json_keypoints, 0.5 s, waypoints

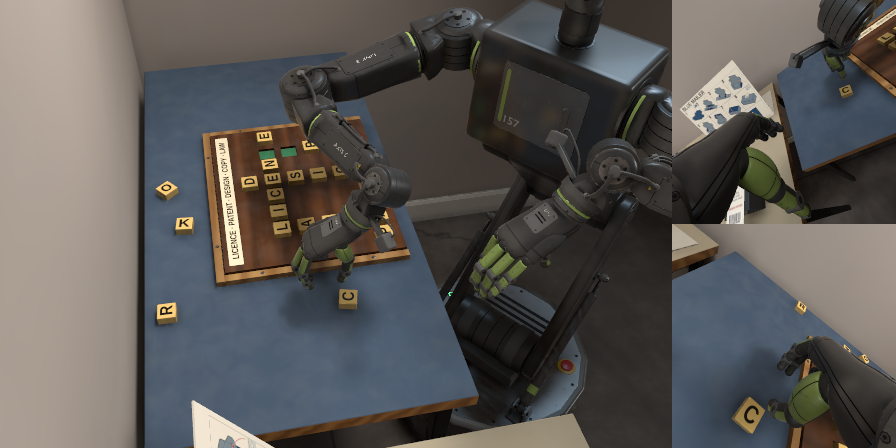R 508 -148 66, 0 1 -100, 76 -65 0, 42, tips 15 19 124, 24 75 125, 6 75 125, -10 40 66, -22 39 60. L 403 142 221, 1 0 -100, -87 50 -1, 96, tips 15 12 123, 21 -106 124, 4 -106 125, -13 -107 122, -28 -104 102. Base. Camera 1101 395 1016, -53 -46 -71, -66 75 0
{"right": {"points": [507.4, -149.2, 186.0, 484.5, -128.3, 66.1, 531.2, -168.3, 66.0], "thumb": [15.0, 18.8, 123.9], "index": [23.5, 75.3, 125.4], "middle": [6.5, 75.3, 125.3], "ring": [-9.8, 40.0, 66.0], "little": [-21.6, 38.8, 59.5]}, "left": {"points": [402.1, 142.3, 340.6, 353.1, 171.1, 220.1, 453.7, 113.4, 221.2], "thumb": [15.1, 12.0, 123.1], "index": [21.1, -105.7, 124.2], "middle": [4.0, -106.2, 125.3], "ring": [-12.5, -106.9, 121.6], "little": [-28.1, -104.4, 102.2]}, "base": [0.0, 0.0, 0.000]}

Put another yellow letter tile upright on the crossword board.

{"right": {"points": [483.7, -106.8, 173.6, 464.4, -82.9, 53.6, 503.6, -130.9, 53.7], "thumb": [15.1, 18.5, 123.9], "index": [23.5, 75.0, 125.3], "middle": [6.4, 75.0, 125.3], "ring": [-9.9, 39.9, 66.0], "little": [-21.4, 38.8, 59.5]}, "left": {"points": [401.8, 142.8, 340.4, 352.8, 171.4, 219.8, 453.4, 113.8, 221.0]}}
